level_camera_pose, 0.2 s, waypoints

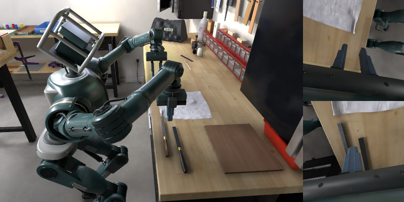R 74 502 648, 0 100 -1, 100 0 6, 0. L 28 480 1006, 2 94 -34, -100 0 -6, 28. Base. Camera 564, 0 55 84, 100 0 0
R519625412500600499600500506000 L507620502502594466400500494028 B500500500

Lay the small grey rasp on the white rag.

R518625408500600499600500506028
